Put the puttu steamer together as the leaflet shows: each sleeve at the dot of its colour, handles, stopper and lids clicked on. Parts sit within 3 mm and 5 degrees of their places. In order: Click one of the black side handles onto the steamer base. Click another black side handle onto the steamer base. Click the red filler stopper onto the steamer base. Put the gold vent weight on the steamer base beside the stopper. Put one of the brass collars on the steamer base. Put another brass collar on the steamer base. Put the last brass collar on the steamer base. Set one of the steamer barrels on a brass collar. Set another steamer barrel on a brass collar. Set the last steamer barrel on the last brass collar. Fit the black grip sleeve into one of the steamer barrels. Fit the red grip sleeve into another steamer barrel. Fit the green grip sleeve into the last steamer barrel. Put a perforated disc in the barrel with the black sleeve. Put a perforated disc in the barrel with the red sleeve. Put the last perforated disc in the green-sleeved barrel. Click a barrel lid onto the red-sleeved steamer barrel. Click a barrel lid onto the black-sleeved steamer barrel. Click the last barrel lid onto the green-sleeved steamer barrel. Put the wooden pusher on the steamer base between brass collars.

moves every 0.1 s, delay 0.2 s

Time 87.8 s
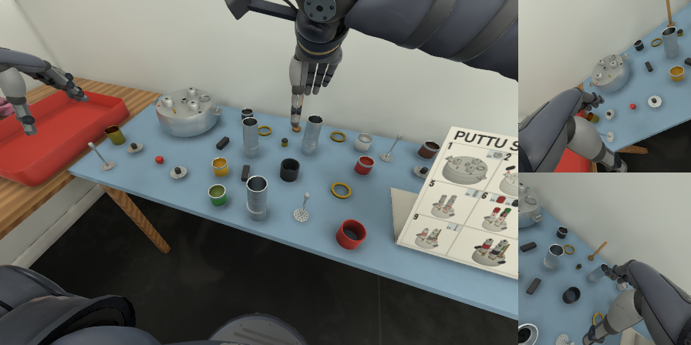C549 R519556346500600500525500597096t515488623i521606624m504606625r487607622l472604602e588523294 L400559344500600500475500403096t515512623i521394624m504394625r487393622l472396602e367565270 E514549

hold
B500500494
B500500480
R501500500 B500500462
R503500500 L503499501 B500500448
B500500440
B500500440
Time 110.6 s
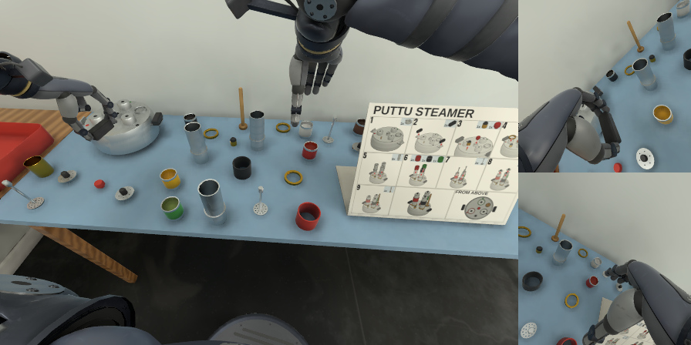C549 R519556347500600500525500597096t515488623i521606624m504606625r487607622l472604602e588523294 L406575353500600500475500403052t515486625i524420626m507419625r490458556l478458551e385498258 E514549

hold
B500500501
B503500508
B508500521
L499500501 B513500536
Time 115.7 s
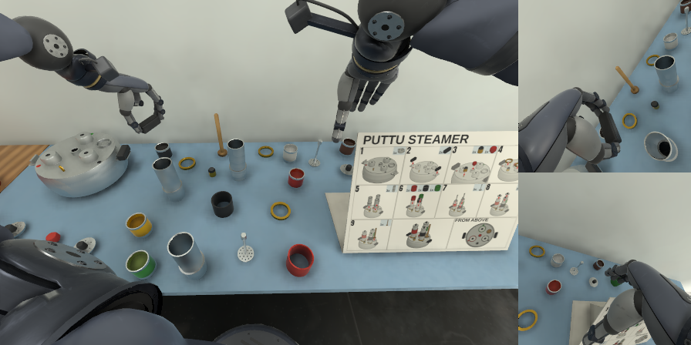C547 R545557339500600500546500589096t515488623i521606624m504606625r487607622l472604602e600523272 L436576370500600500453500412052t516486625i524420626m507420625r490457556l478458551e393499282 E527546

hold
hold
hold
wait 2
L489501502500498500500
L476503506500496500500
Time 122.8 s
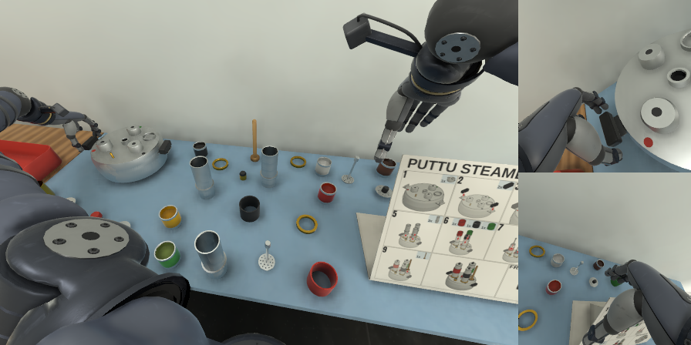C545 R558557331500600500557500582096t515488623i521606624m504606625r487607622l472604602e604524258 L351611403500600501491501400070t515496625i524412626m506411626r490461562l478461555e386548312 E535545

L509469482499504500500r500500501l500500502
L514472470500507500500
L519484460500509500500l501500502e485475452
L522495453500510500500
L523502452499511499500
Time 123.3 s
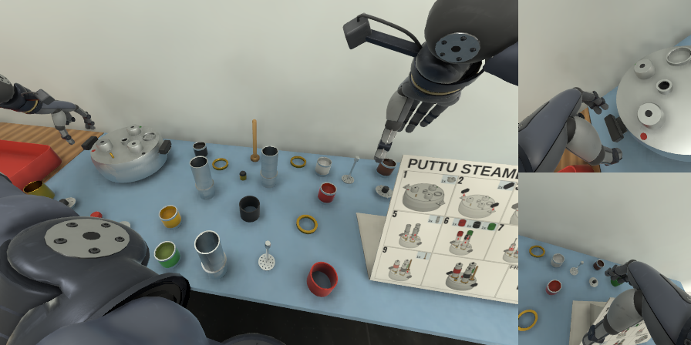C545 R558557331500600500557500582096t515488623i521606624m504606625r487607622l472604602e604524258 L354599396499600501485501401069t515495625i524412626m506412625r490460566l478461558e383538302 E535545

L523506452499511499500
L524509453499511499500
L524511453499511499500e499494459
L523513454499511499500
L522515455500510499500
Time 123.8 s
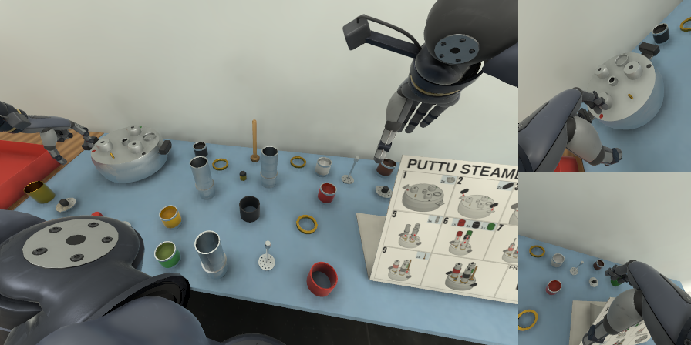C545 R558558331500600500557500582096t515488623i521606624m504606625r487607622l472604602e604524258 L366600371499600501467500406069t515495625i524412626m506412625r490460566l479461560e378531276 E535545

L521518455500510500500
L520522458499510500500
L519525462499509499500e502508475
L515525471499507499500e501509483
L508523483e500508491
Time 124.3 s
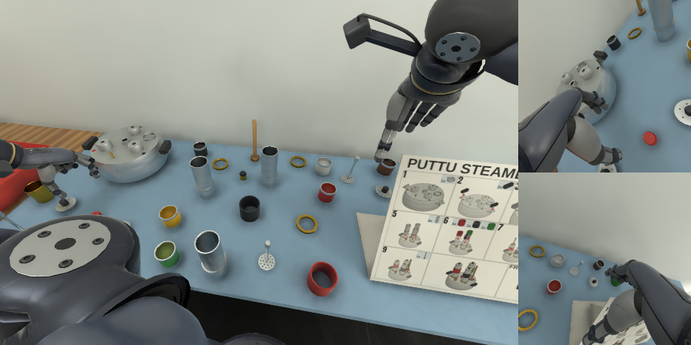C545 R558557331500600500557500582096t515488623i521606624m504606625r487607622l472604602e604524258 L378608347499600501450500414069t515495625i524412626m506412625r490460566l479461560e378531255 E535545

L503517492500502500500e499507498
L502508497e499503500
hold
hold
hold
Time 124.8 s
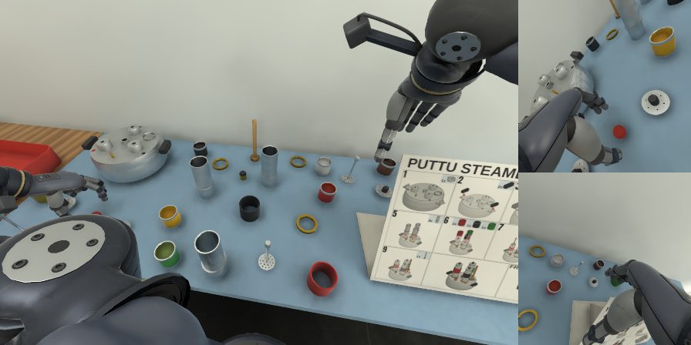C545 R558557331500600500557500582096t515488623i521606624m504606625r487607622l472604602e604524258 L383618338500600500443500418069t515495625i524412626m506412625r490460566l479461560e379535250 E535545

L499507500t500493500i500507500m500508500
L499515500t500489500i500510500m500512500
L499518500t500489500i500510500m500512500
L500518500499500500500t500490500m500505500
L500516500t500497500i500506500m500505500
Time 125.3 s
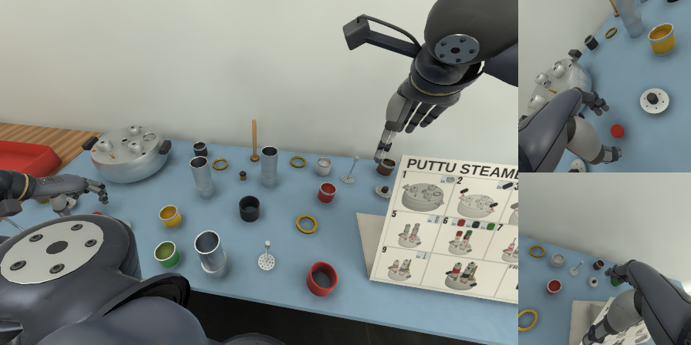C545 R558558331500600500557500582096t515488623i521606624m504606625r487607622l472604602e604524258 L382622338500600500444500417057t515490625i524418626m506418625r490460566l479461560e378537251 E535545

L500512500t500497500m500503500
L500507499m500501500
Lt500490498i499506499m500504499r500499498l500500498
Lt500498500i500500499m500501500r500499500l499500500
Li500499500r500500501l500500501
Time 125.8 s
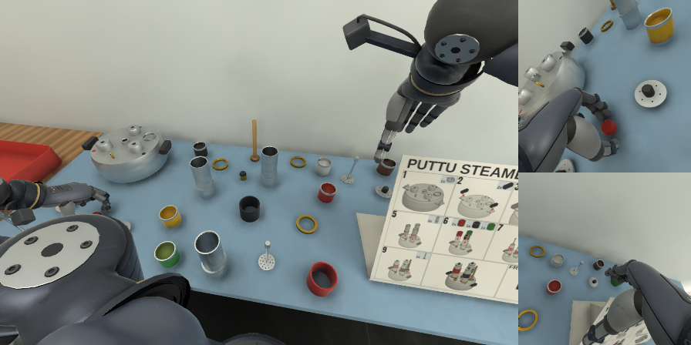C545 R558558331500600500557500582096t515488623i521606624m504606625r487607622l472604602e604524258 L382629338500600499444500417040t515481625i524427626m506426625r490460566l479461560e377541253 E535545

Lt500499500i500504500m500503500l500500501
Lt500496500i500504500m500504500
Lt500495500i500505500m500504500
Lt500496500i500505500m500504500
Lt500496500m500504500
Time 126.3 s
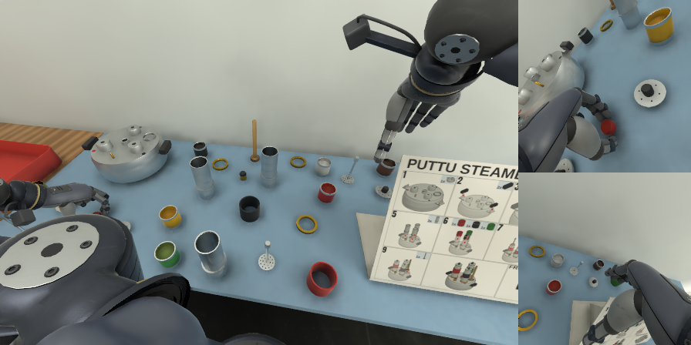C545 R558558331500600500557500582096t515488623i521606624m504606625r487607622l472604602e604524258 L382629338500600499444499417031t515476624i524431625m506430625r490460566l479461560e377541253 E535545

Lt500496500i500505500m500504500
Lt500496500i500505500m500504500
Lt500501500i500501500m500505500
Lt500494498i499503499m500502499r500500499
Lt501482494i499507497m500506497r500500497l500500498
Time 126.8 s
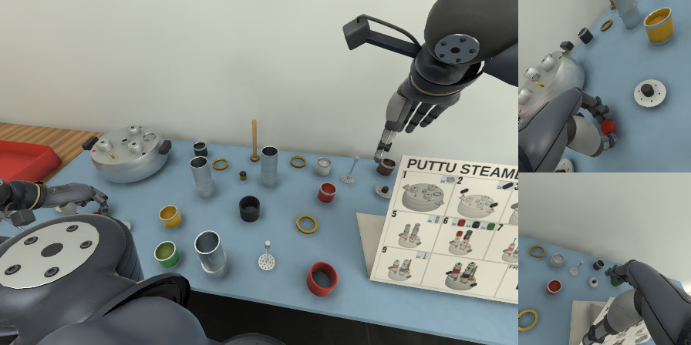C545 R558558331500600500557500582096t515488623i521606624m504606625r487607622l472604602e604524258 L382629338500600499444499417021t515472625i524436626m506435625r490460566l479461560e377541253 E535545

Lt503472490i498512496m499509495l501500497
Lt503472490i498513495m499512495r500500497
L501498500i498514495r500500497l501499497
L501489500r500500497
L500478502r500500497l500500498
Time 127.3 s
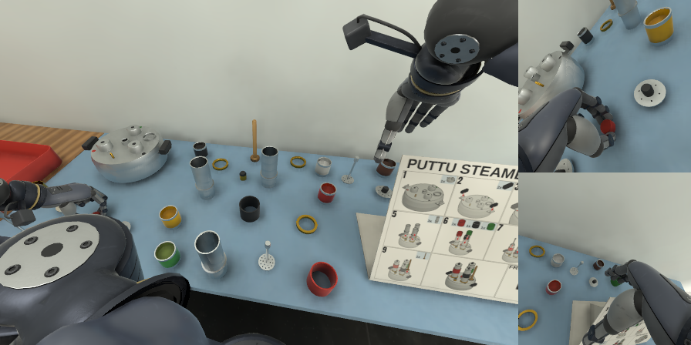C545 R558558331500600500557500582096t515488623i521606624m504606625r487607622l472604602e604524258 L382629338500600499444499417018t515469624i524437625m506436625r490460563l479461557e377541253 E535545

L500470512500501500500i497514495r500500497l500500498
L501466523500503500500e500487515
L502467533500504500500r500499497l500499498e499488524
L502469539500505500500e498493530
L502471542500505500500e497499535
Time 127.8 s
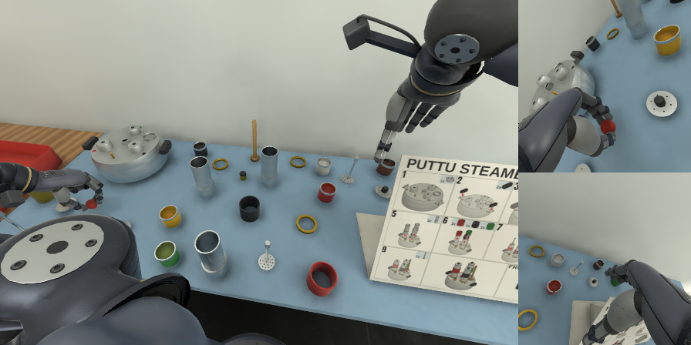C545 R558558332500600500557500582096t515488623i521606624m504606625r487607622l472604602e604524258 L382617343500600500442499419018t515469624i524437625m506437625r491460559l479460554e377536255 E535545

L502472542501505499500m500512495r499499499l500499498e498501536
L502474543501505500500
L502476544500505500500
L502478545500506500500r500498499
L502480547501506500500
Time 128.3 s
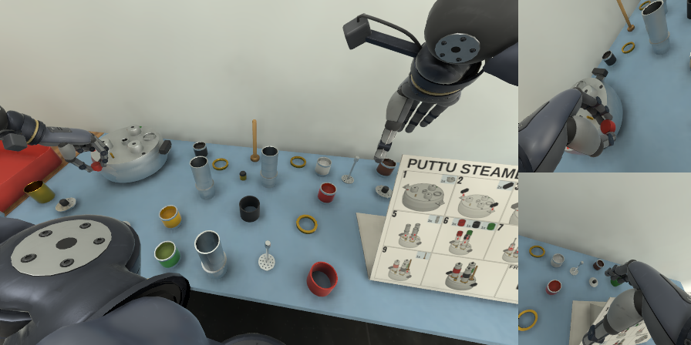C545 R558557331500600500557500582096t515488623i521606624m504606625r487607622l472604602e604524258 L384601365500600500435500424018t515469624i524437625m506437625r490459557l478459551e377534273 E535545

L502484548501506501500
L502489548501506501500
L502502543500505500500
L501515535500504500500
L501521520
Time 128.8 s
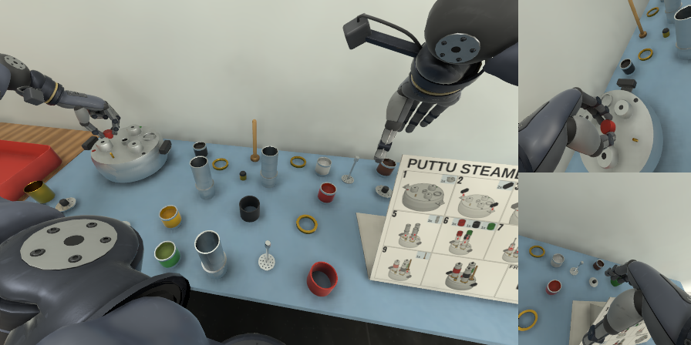C545 R558557331500600500557500582096t515488623i521606624m504606625r487607622l472604602e604524258 L385592390500600500426500432018t515469624i524437625m506437625r490457556l478459551e381541300 E535545

L500520507
L499511500
hold
L500500499
hold
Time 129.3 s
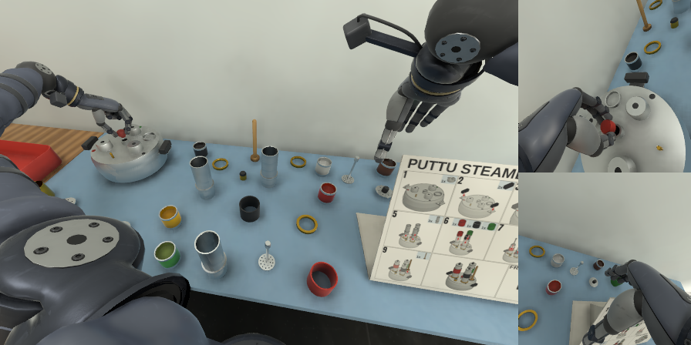C545 R558557331500600500557500582096t515488623i521606624m504606625r487607622l472604602e604524258 L385600400500600500424500435018t515469624i524437625m506437625r490457556l478459551e386548312 E535545

hold
hold
L500502500
L500504500
L500505500500500499500
L500505499
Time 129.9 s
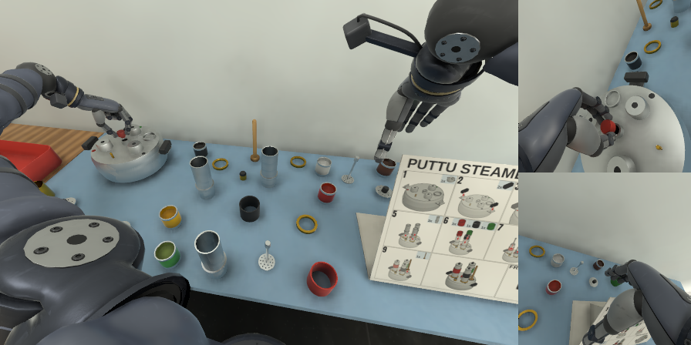C545 R558557331500600500557500582096t515488623i521606624m504606625r487607622l472604602e604524258 L385601400500600500424500435018t515469624i524437625m506437625r490457556l478459551e386548311 E535545

L500505499
L499506499
L500506500
L500505500
L500505500
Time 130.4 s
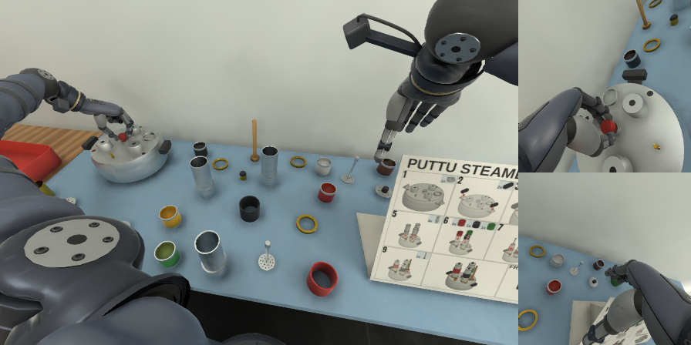C545 R558557331500600500557500582096t515488623i521606624m504606625r487607622l472604602e604524258 L385604400501600500424501435018t515469624i524437625m506437625r490457556l478459551e386549312 E535545

L500506500
L500508500
L500510500
L500512500
L500514500499501500500
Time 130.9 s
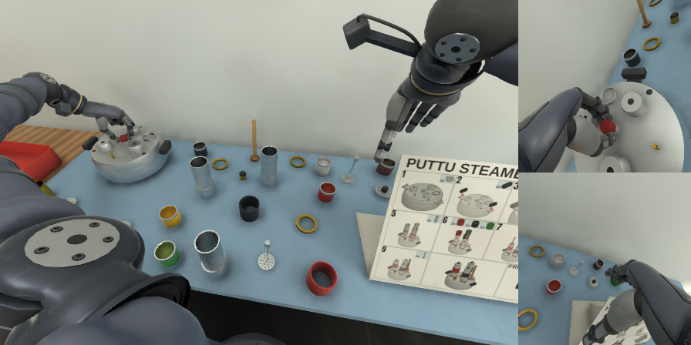C545 R558557332500600500557500582096t515488623i521606624m504606625r487607622l472604602e604524258 L384605400501600501424502435017t515469624i524437625m506437625r490457556l478459551e386549312 E535545

L499502502500500500500
L500501501499500500500
hold
hold
L500502501
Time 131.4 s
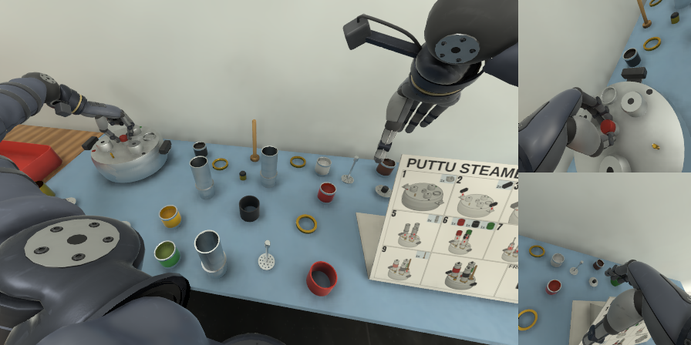C545 R558558331500600500557500582096t515488623i521606624m504606625r487607622l472604602e604524258 L385605400502600501424502435017t515470624i524438625m506437625r490457556l478459551e386549312 E535545

hold
hold
L500500500500501500500
L500497500
L500496500
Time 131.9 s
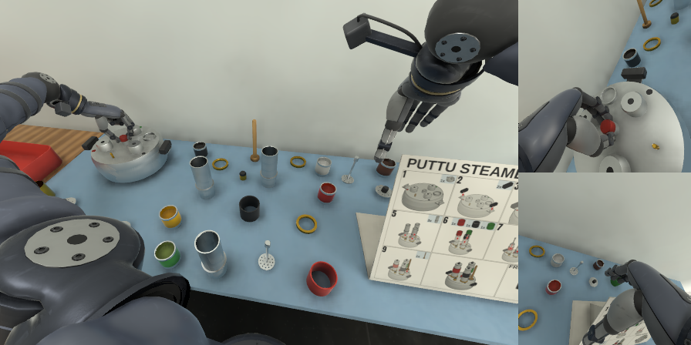C545 R558557332500600500557500582096t515488623i521606624m504606625r487607622l472604602e604524258 L385605400502600501424502435018t515469624i524437625m506437625r490457556l478459551e386549312 E535545

L500496500500500500500
hold
L501497500
L501499499
hold
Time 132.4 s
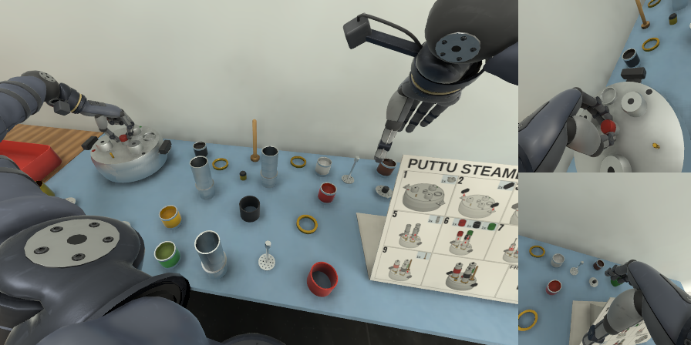C545 R558557331500600500557500582096t515488623i521606624m504606625r487607622l472604602e604524258 L385605399501600500424501435018t515470624i524437625m506437625r490457556l478459551e386549312 E535545

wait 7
Lt501482494i499509497m500508496
Lt500496499i500502499m500502499
Lt500501500i500499500m500499500
Lt500502500i500498500m500498500
Lt500503500i500497500m500497500
L500500499t500505500i500495500m500495500r500501501l500500501
Lt500507500i500493500m500493500r500502504l500501503
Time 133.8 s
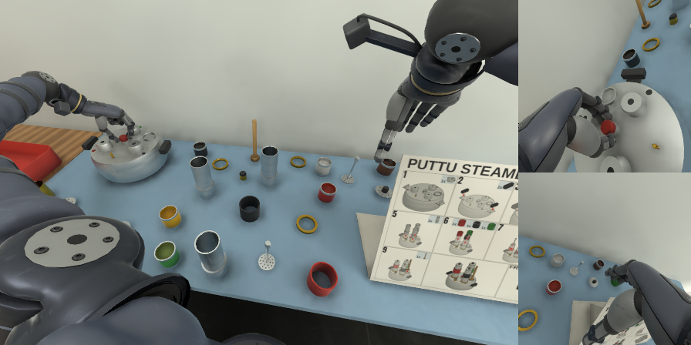C545 R558557331500600500557500582096t515488623i521606624m504606625r487607622l472604602e604524258 L385605399502600501424502435022t515472624i524435625m506434625r490457556l478459551e386549312 E535545

Lt500505500m500495500r500501503l501503504
Lr500501506l501502505
Ll500501503
L500496500r500500502l500500502
L500486501r500500502l500500502
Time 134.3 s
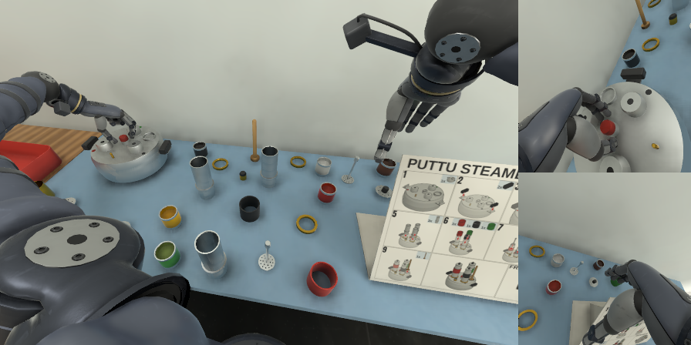C545 R558557331500600500557500582096t515488623i521606624m504606625r487607622l472604602e604524258 L385605399502600501424502435036t515479624i524428625m506428625r490459561l479461556e386549312 E535545

L500477501r500500502
L500475500
L500480499r500500502l501500502
L500490500
L500497500r500501501
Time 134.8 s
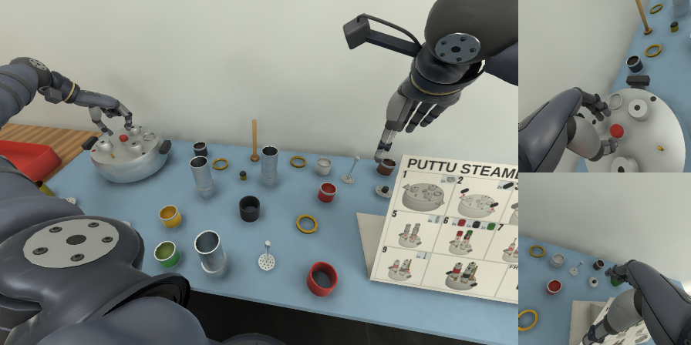C545 R558557331500600500557500582096t515488623i521606624m504606625r487607622l472604602e604524258 L385596400501600501424502435036t515479624i524428625m506428625r490459564l478461558e386548311 E535545

Lr500501501
hold
B500500502
B500500513
B500500531
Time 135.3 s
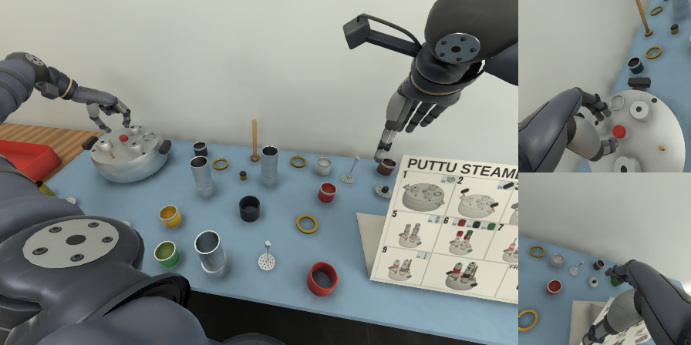C545 R558557331500600500557500582096t515488623i521606624m504606625r487607622l472604602e604524258 L385595400501600501424502435036t515479624i524428625m506428625r490460566l479461560e386548311 E535545

R498500500 L498500499 B500500548
L496501499 B500500558
B500500561
R500500500 B500500557
R501500500 B500500545
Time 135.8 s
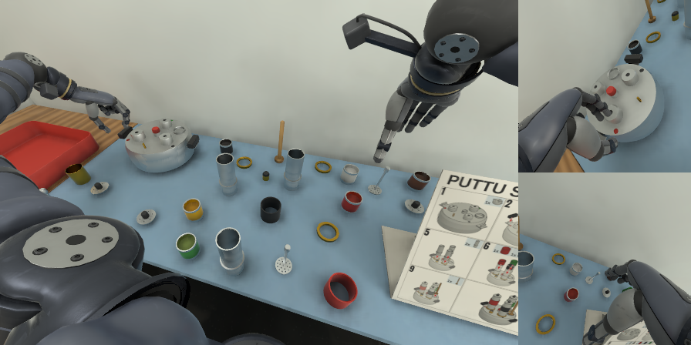C545 R558558331500600500557500582096t515488623i521606624m504606625r487607622l472604602e605524255 L384595399501600501424501435036t515479624i524428625m506428625r490460566l479461560e388548314 E535545

B500500529
R502500499 L502499500
R503500499 L503499501
hold
hold
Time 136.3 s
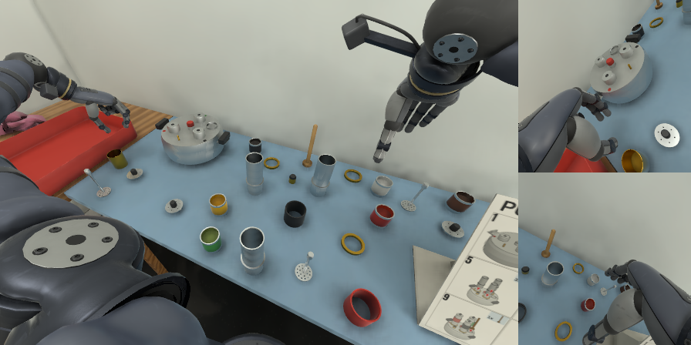C545 R558558331500600500557500582096t515488623i521606624m504606625r487607622l472604602e604524258 L385595400502600501424502435036t515479624i524428625m506428625r490460566l479461560e386548311 E535545

L500500499
hold
hold
hold
L512498498500498500500
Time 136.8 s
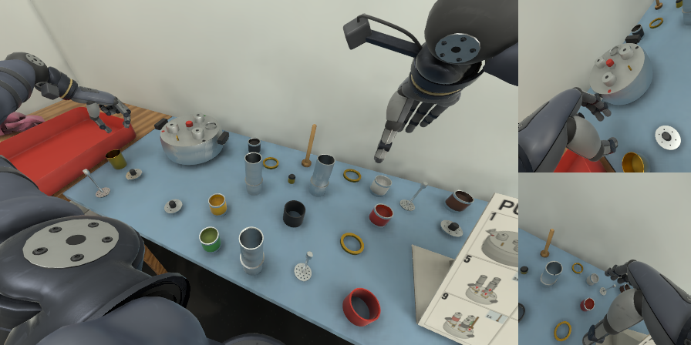C545 R558558331500600500557500582096t515488623i521606624m504606625r487607622l472604602e604524258 L385595400502600501424502435036t515479624i524428625m506428625r490460566l479461560e386548311 E535545

L524496496500496500500
L536494493500494500500
L545493491500493500500
L551493491500492500500
L553493491500492500500
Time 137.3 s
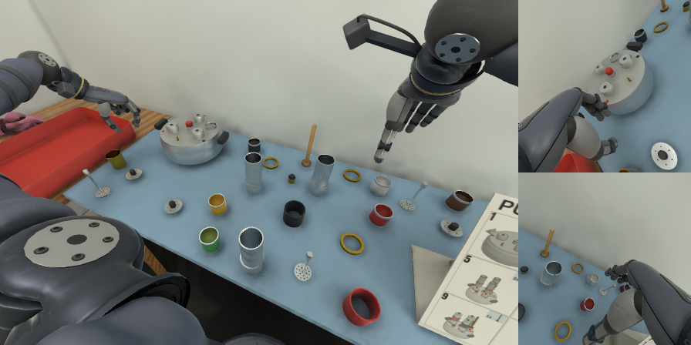C545 R558558331500600500557500582096t515488623i521606624m504606625r487607622l472604602e604524258 L396593398501600501428501430036t515479624i524428625m506428625r490460566l479461560e383544306 E535545

L553494491500492500500
L554494491500492499500
L554495491500492499500
L553496491500491500500
L553496491500491500500
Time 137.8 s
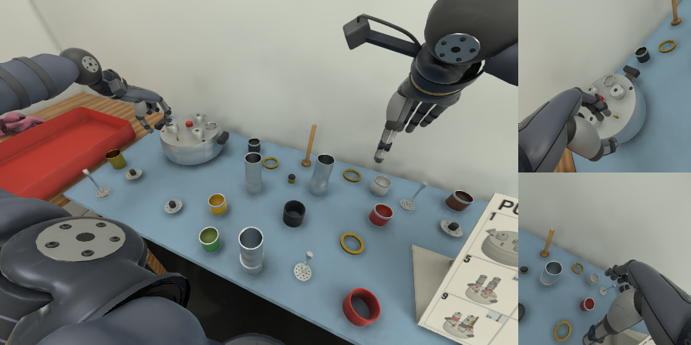C545 R558558331500600500557500582096t515488623i521606624m504606625r487607622l472604602e604524258 L425590393501600501439501420036t515479624i524428625m506428625r490460566l479461560e382537300 E535545

L554497491500492499500
L554498491500492499500
L553499491499491500500
L553500491499491500500
L553501492500491500500
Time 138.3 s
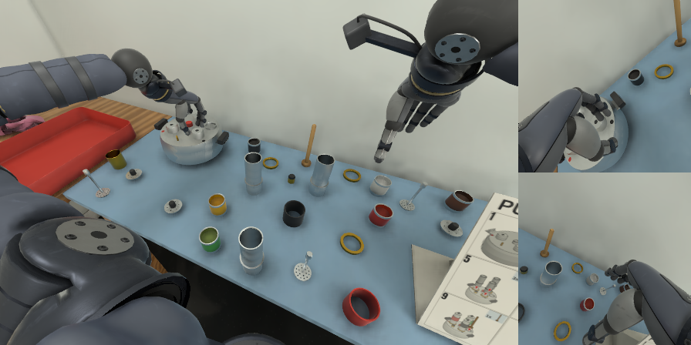C545 R558558331500600500557500582096t515488623i521606624m504606625r487607622l472604602e604524258 L454588388500600501452501412036t515479624i524428625m506428625r490460566l479461560e385537307 E535545

L553502492500491500500
L552503492500491500500
L553504491500492500500e553550538
L554505490500492500500
L554508490500492501500
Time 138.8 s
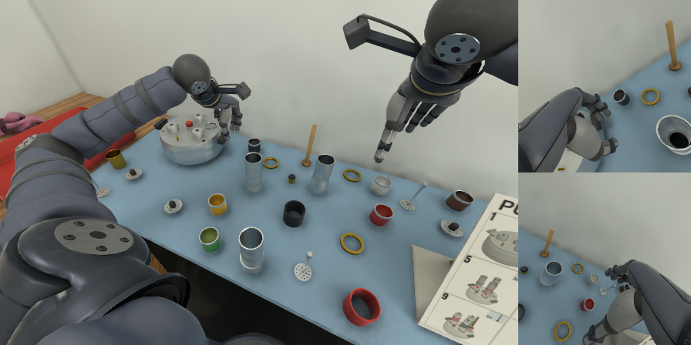C545 R558558331500600500557500582096t515488623i521606624m504606625r487607622l472604602e604524258 L482589383501600500468500405036t515479624i524428625m506428625r490460566l479461560e401567329 E535545

L553511491500492501500
L551515492500492500500
L549519492500493500500
L546525492500493500500
L541531492500493500500
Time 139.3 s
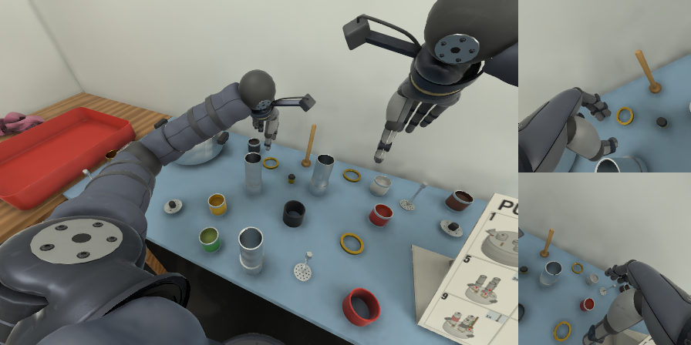C545 R558558331500600500557500582096t515488623i521606624m504606625r487607622l472604602e604524258 L510595379500600500483500402036t515479624i524428625m506428625r490460566l479461560e431582343 E535545

L531538494500495500500
L520542497501497500500
L509537498e501513494
L502526499
L500513500
